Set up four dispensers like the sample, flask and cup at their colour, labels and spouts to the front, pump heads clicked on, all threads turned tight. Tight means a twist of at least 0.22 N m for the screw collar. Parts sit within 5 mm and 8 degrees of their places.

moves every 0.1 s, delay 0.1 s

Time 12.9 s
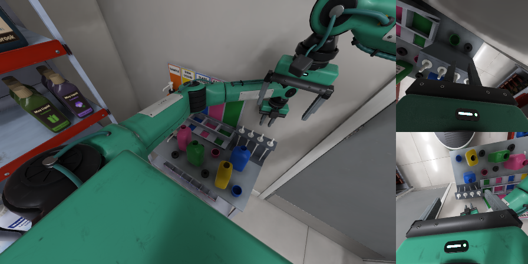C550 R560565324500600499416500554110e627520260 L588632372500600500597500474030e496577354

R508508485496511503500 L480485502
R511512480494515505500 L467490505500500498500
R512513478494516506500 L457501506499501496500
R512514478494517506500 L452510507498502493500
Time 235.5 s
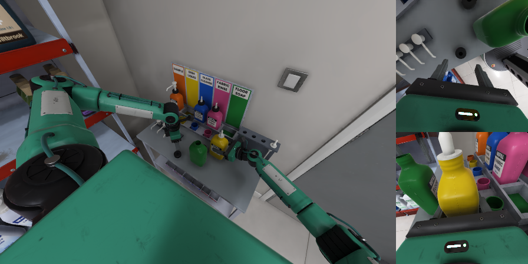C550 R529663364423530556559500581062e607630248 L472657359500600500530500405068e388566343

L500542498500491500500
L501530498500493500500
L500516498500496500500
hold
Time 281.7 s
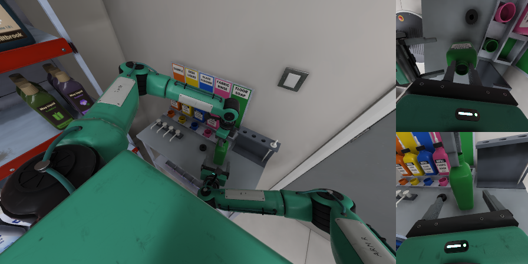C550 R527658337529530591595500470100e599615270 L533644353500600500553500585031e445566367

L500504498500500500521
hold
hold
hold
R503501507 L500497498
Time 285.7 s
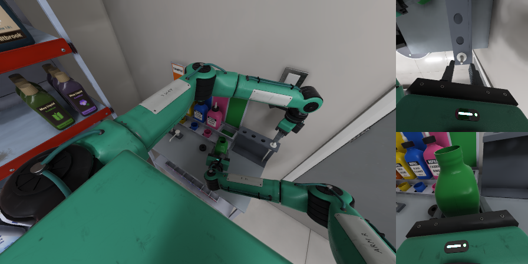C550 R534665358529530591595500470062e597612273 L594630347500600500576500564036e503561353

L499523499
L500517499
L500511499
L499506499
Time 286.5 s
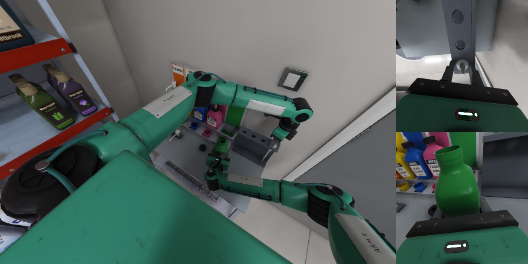C550 R534665358529530591595501470062e597612273 L594640347500600500576500564036e503568353

hold
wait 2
L499498499
L499494499
L499480499
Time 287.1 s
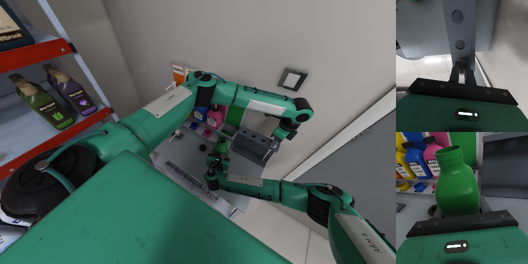C550 R534665358529530591595501470062e597612273 L594639347500600501576500564013e503567353

L500466499e498482502
L500455499e498476502
L499452499e499476501
L499450500e500476500
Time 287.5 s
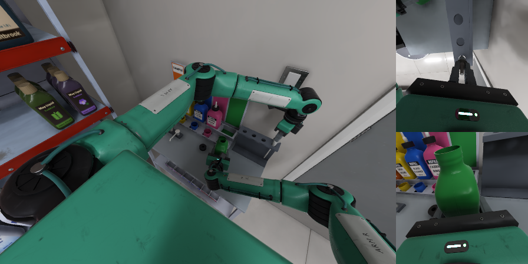C550 R534664358528530591595501470062e597612273 L594629347500600501576499564013e502560354

L499450499e500476499
L500451499e500477498
L500452499e501477497
L498457499e501479497
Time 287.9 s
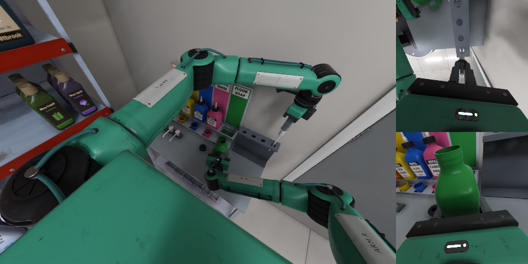C550 R534665358529530591595501470062e597612273 L594607347500600501577500564013e501550354

L494464499e497483499
L481477501e483490507
L466488503e469496515
L452496504e458498519
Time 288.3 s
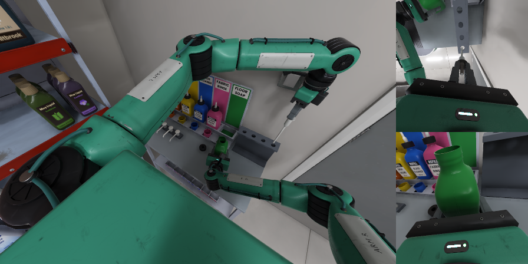C550 R534665358528530591595501470062e597612273 L592593347500600501577500564013e498542354

L445500504
L442502504
L442501504
L443502504
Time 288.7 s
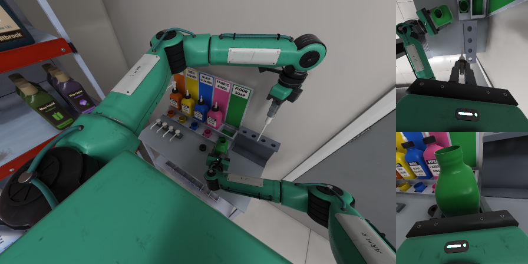C550 R534665358529530591595500470062e597612273 L570592349501600501577499564013e478542362

L443502504e446502508
L444502504e446503505
L448501504e449504502
L457501503e460503499
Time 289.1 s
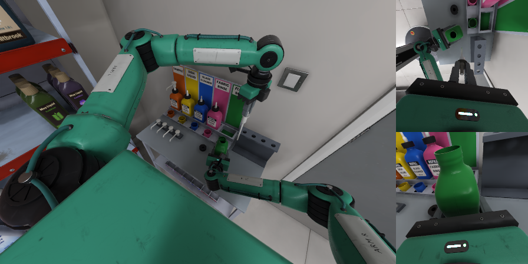C550 R534665358529530591595500470062e597612273 L549593351501600501577499564013e455543366

L469500501
L484500500
hold
hold
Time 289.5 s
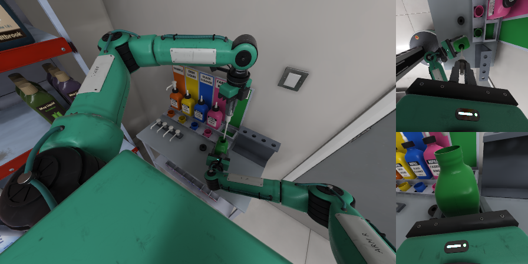C550 R535664358529530591595500470062e598612273 L533593353500600501577499564013e442544365

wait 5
L501499498
hold
hold
hold
L502514498499500500500
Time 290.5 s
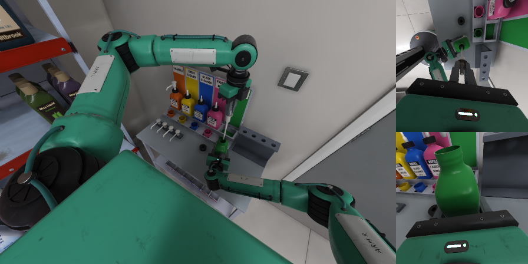C550 R535664358529530591595501470062e597612273 L533593352500600501577500564013e442544365

L503530498
L502542498
L501544498
L500546498e500521502
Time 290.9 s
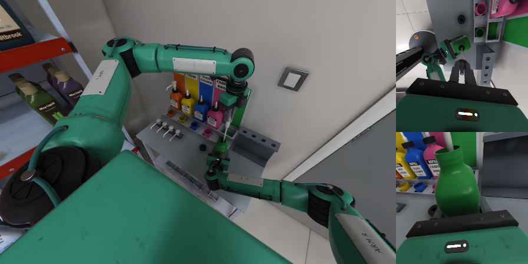C550 R535664358529530591595501470062e597612273 L534603352500600500577500564013e442549366

L500546498e501520501
L500546498e503520500
L500545498e504523500
L501536499e503518500
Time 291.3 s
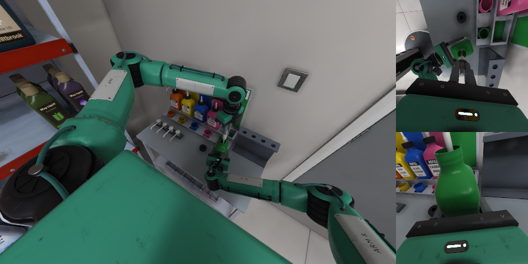C550 R535665358529529591595501470062e597612273 L533624352500600500576501564013e443558367

L500529499
L500520499
L500513498
L500506498
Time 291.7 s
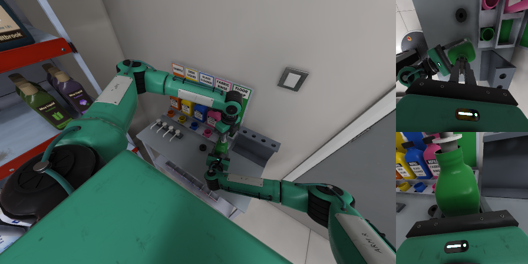C550 R535665358529530591595500470062e597612273 L533636352500600500576500564013e444564366

hold
hold
hold
hold
L500502499500500500523
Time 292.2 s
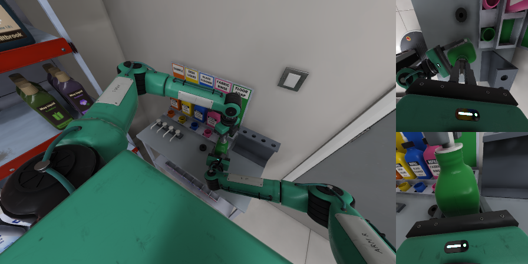C550 R535665358529530591595501470062e597612273 L533638352500600500576500564013e444565367

hold
hold
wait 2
L501496499
L501488499
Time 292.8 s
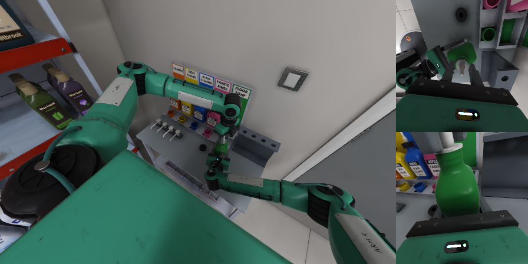C550 R535665358529530591595500470062e597612273 L533639352500600500576500564036e444565366

L500474499
L499468499500501500519
L498472500500503500500
L493487504500505500500e494490500
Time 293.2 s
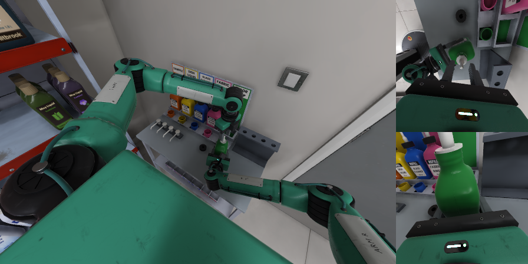C550 R535665358529529591595500470062e597612273 L533630352500600500577500564037e443562366

Re499500500 L487505510500507500500e488499499
L480521515500509500500
L474532519500511500500
L470539522500513500500
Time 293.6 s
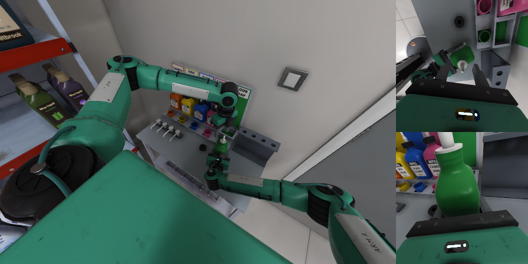C550 R534665358529530591595500470062e597612273 L528631356500600500583500556055e437561366

L470540523500513500500
L473541521501513500500e483512495
L477544518501514500500
L482547513500514500500
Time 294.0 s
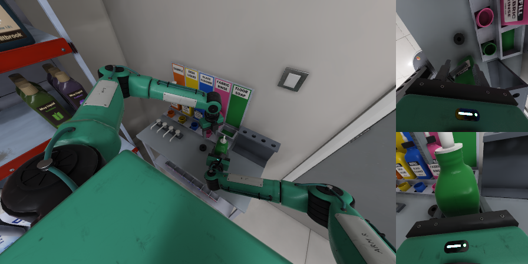C550 R535665358529530591595500470062e598612273 L518646365500600499591500542055e427567363

L488549508500513500500
L493544504501511500500
L497535501501508500500
L500522499500505500500e508509500
